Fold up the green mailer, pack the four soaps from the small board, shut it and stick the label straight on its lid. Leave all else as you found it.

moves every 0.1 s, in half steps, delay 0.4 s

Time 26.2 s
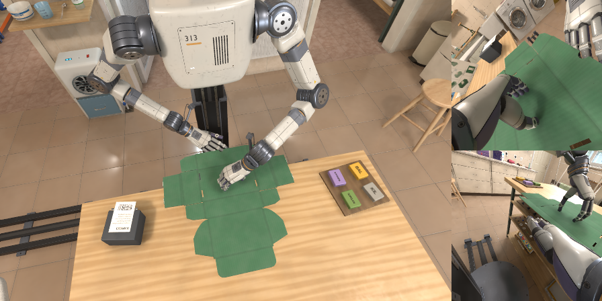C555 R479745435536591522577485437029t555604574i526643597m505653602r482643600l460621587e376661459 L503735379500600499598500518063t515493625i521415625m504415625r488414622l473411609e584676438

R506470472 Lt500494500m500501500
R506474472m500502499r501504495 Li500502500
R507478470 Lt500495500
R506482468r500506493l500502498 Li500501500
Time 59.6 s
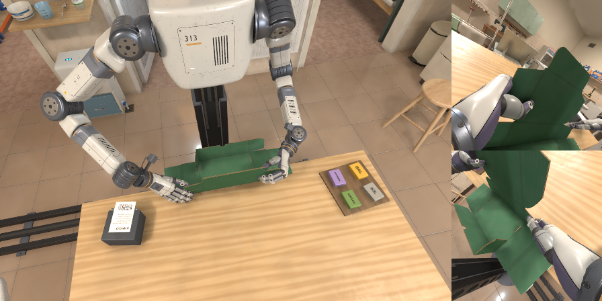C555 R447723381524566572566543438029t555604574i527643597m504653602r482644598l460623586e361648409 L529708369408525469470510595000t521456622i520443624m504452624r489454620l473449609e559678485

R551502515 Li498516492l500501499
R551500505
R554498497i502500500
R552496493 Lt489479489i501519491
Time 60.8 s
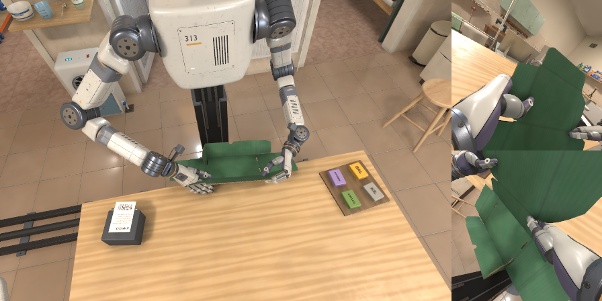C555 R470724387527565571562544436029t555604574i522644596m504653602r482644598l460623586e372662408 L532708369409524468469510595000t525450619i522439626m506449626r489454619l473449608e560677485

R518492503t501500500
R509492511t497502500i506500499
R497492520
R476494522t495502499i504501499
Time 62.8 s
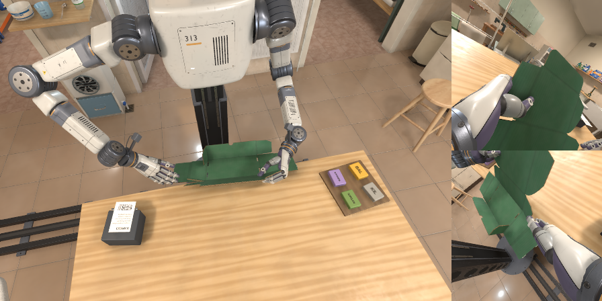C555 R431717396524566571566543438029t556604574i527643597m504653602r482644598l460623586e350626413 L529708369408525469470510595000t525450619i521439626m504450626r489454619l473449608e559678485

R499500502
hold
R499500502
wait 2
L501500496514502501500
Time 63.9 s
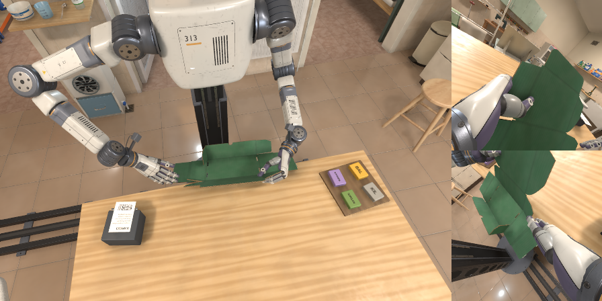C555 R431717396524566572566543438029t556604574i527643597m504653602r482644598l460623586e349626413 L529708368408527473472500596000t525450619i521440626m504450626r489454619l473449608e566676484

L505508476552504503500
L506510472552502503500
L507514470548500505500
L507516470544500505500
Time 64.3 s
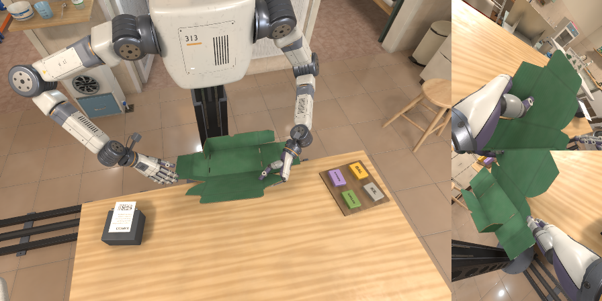C555 R431717396524566572566543438029t556604574i527643597m504653602r482644598l460623586e349626413 L530709366407533486475469592000t525449619i521439626m503449625r489454620l473449608e586670474

L506520472539502504500
L506522472534500505500
L504522474529500504500
L505522476524500505500
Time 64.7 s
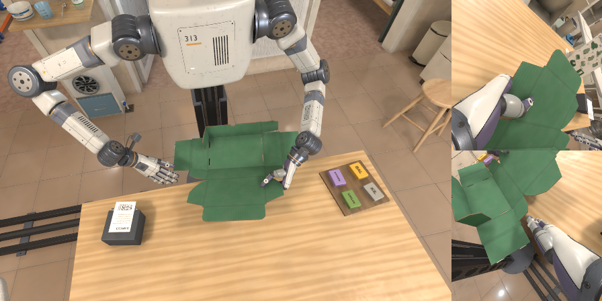C555 R431717396524566572566543438029t556604574i527643597m504653602r482644598l460623586e349626413 L531712360405532498478439576000t525449619i521439626m503449626r489454620l473449608e590671461

L504520478520500503500
L504520481518498503500
L503516485515498503500
L503514490512498501500
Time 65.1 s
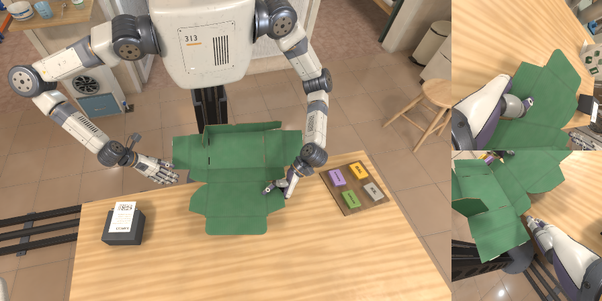C555 R431717396524566572566543438029t556604574i527643597m504653602r482644598l460623586e349626413 L532716355404529505480424562000t525449619i521439626m503449626r489454620l473449608e590672450

L500506493507500500500t495479487i498519492
hold
hold
Li502517493
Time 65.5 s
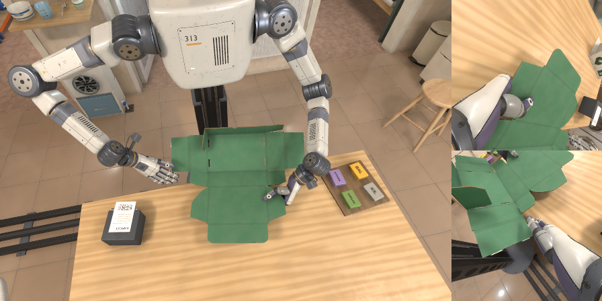C555 R431717396524566572566543438029t556604574i527643597m504653602r482644598l460623586e349626413 L533720352404527507481418554000t525449619i521439626m503449626r489454620l473449608e588673444

hold
R482490497
R454472491 Li501519492
R435462484496496499500
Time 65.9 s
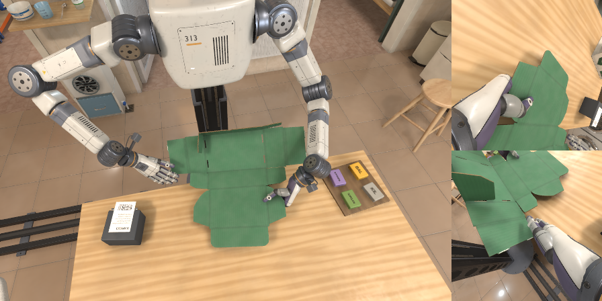C555 R431717396524566572566543438029t556604574i527643597m504653602r482644598l460623586e349626413 L533720352404527507481417553000t524449619i518439625m503452625r489454619l473449608e588673443

R437466478488490499500 L500496500499498502500
R452480475483480500500 L502492497493498502500
R468492472477474498500 L502486494489496502500
R478500472474470498500 L503482492483496503500
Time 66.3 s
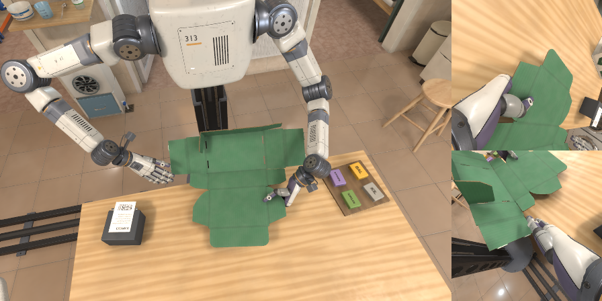C555 R423713395523566571566543438029t556604574i527643597m504653602r482644598l460623586e348616411 L533720352404527507481417553000t525449619i520439625m503450625r489454619l473449608e588673443

R481502471472470497500 L501478491479494502500
R483502473471470499500 L503476490476492502500
R483502473471470499500 L502476487473492503500
R483502473471470499500 L502482487473492503500
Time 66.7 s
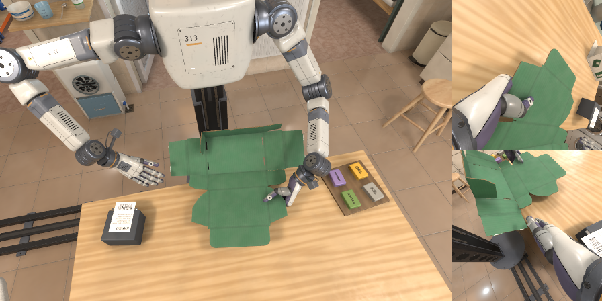C555 R415711389513577563577533444029t556604574i527643597m504653602r482644598l460623586e347609409 L533717350403526503480421559000t525449619i521439625m503450626r489454619l473449608e588673446

R483502473471470499500 L504486488473492503500t495478486i499520492
R481504471471468499500 L504494488472492504500
R480504473471468499500 L502498487472492504500
R480504473471470496500 L502504487473492503500i500519492
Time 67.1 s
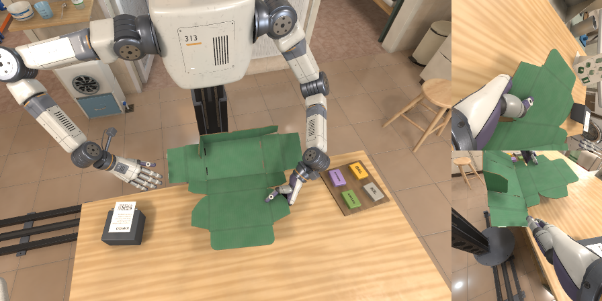C555 R412712382502588548588521457029t556604574i527643597m504653602r482644598l460623586e347608409 L534713347403525493478433571000t525449619i521439625m503450626r489454619l473449608e587674450

R480504473471470496500 L504508488476492502500
R482504474471470499500 L501510491479494505500i501518493
R482504474471470499500 L501510491482494504500i503516494
R484504478478476499500 L500508493486496502500
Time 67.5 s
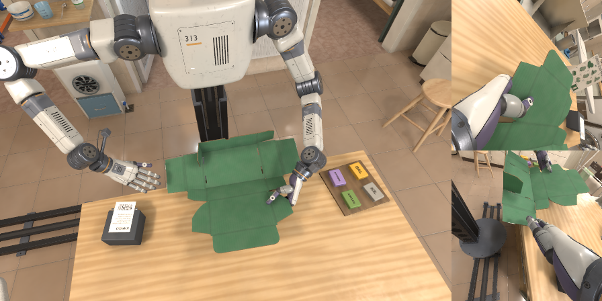C555 R407713376496596528596512474029t556604574i527643597m504653602r482644598l460623586e347607409 L535712344404521483475448582000t524449619i518439625m503450625r489454619l473449608e582677454

R491502489488488499500 L501506496490496500500t495479486i502518493
L500504497494498501500
hold
hold
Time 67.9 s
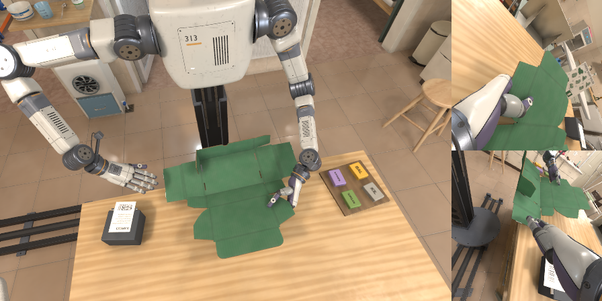C555 R404714370493599509599507491029t556604574i527643597m504653602r482644598l460623586e347606408 L535714342404517477472459587000t524448619i519439625m503451625r489454619l473449608e576680456

hold
hold
hold
L500504500497500500500
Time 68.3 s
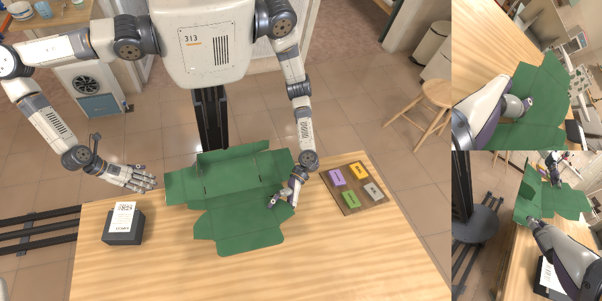C555 R404714369494600507599507493029t556604574i527643597m504653602r482644598l460623586e347605408 L535715342404516476471462588000t524448619i518439625m503451625r489454619l473449608e574681456

L501510498
L501518498494500501500
L500522497493502502500
L497524498493502502500
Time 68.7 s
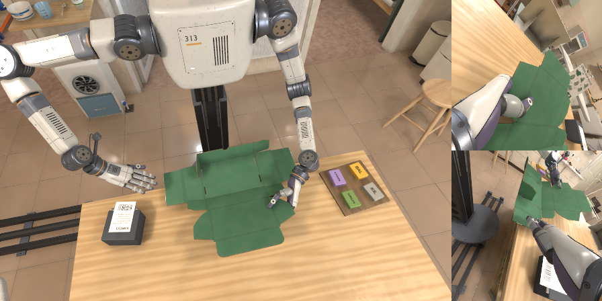C555 R404714369494600507599507493029t556604574i527643597m504653602r482644598l460623586e347605408 L535715342404516476471462588000t524448619i518439625m503451625r489454619l473449608e574681456

L498522499494500501500
L498518499494500501500
L500512500
hold
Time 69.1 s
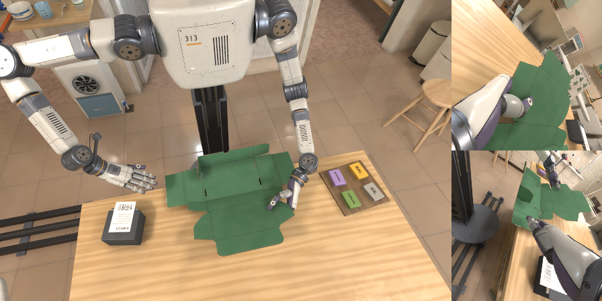C555 R404714369494600507599507493029t556604574i527643597m504653602r482644598l460623586e347605408 L535719341404514476472466590000t524448619i518439625m503451625r489454619l473449608e570682454

hold
L500502500500500500500
hold
L500500500
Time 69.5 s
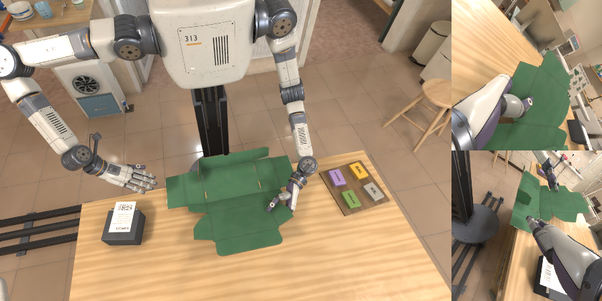C555 R404714369494600507599507493029t556604574i527643597m504653602r482644598l460623586e347605408 L535721341404514476472468591000t524448619i518439625m503451625r489454619l473449608e567683453

hold
hold
Lt496489494i501510497m501504498
Lt500499500i500501500m500501500
Lt500502500i500498500m500498500r500498500l500498500
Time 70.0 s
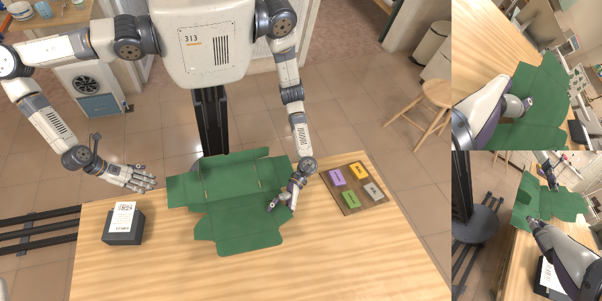C555 R404714369494600507599507493029t556604574i527643597m504653602r482644598l460623586e347605408 L535722341404514476472469591000t524449619i518438625m503451625r489454619l473449608e567683453

Lt499504500i500496500m500496500r500495500l500495500
Lt496513502i500490499m498482501r500488501l499485501
Lt493533504i501477499m500470499r499471502l498478502
Lt493537504i502476500m501471499r499467502l499471501
Li502487500l500482500
Lt497512501i502499500r500489500l502491499
Lt498504501r500496500l501495499
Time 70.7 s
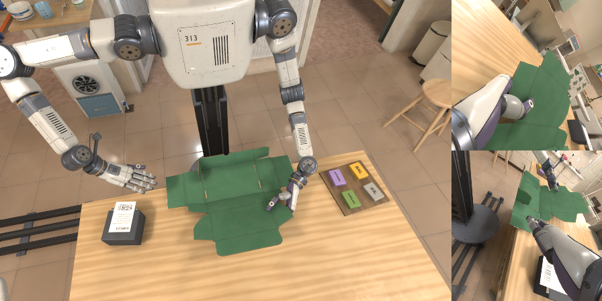C555 R404714369494600507599507493029t556604574i527643597m504653602r482644598l460623586e347605408 L535722341404514476472469591009t522458621i518430625m502438626r489445620l472439609e567683453

hold
hold
hold
hold
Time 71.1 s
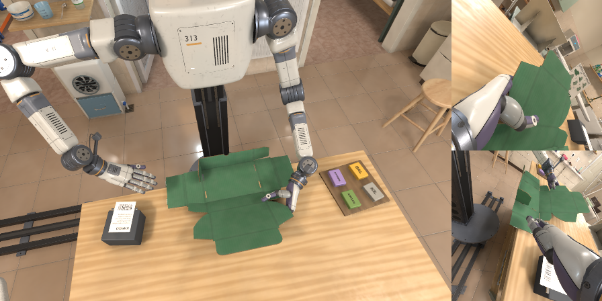C555 R404714369494600507599507493029t556604574i527643597m504653602r482644598l460623586e347605408 L535722341404514476472469591062t516491624i520414625m503415625r488415622l472415610e567683453

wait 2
L518498503506498499500
L547492510518492499500
L571486515527488497500
L579486518527486497500
L580486519524488498500
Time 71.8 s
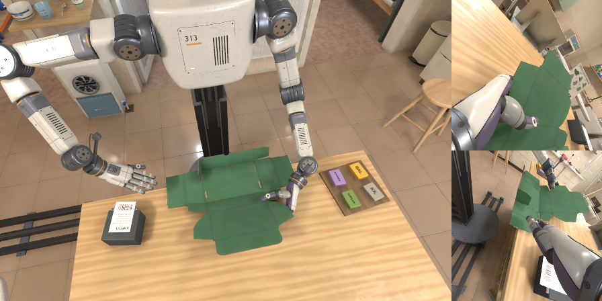C555 R403714369494600507599507493029t556604574i527643597m504653602r482644598l460623586e347605408 L536721341404514475472467590062t515492625i521414625m503415625r488414622l472412609e568683454

L580488519523488499500
L563484519515502493500
L539480521500522480500
L519476524484540471500
